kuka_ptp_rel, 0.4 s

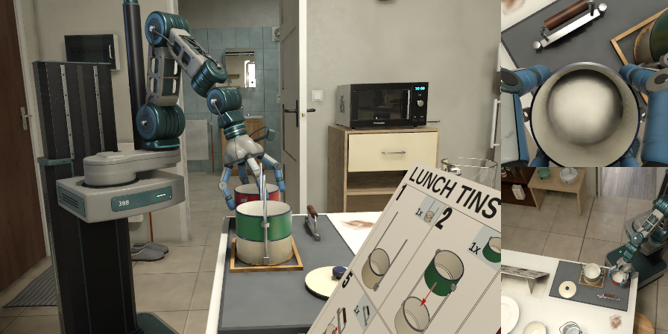R joints -85 76 4 137 -3 19 127, 417 242 98, 32 11 -94, -39 -89 -24, 120, tips 0 -69 158, 70 0 158, 0 70 158, -69 0 158. Torso joints 524. Camera 1129 -415 349, -73 66 -18, 67 74 -3

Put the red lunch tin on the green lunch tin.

PTP_REL {A1 4.09, A2 0.17, A3 -12.09, A4 -7.97, A5 -5.94, A6 21.20, A7 -5.93}
GRIP(105.1)
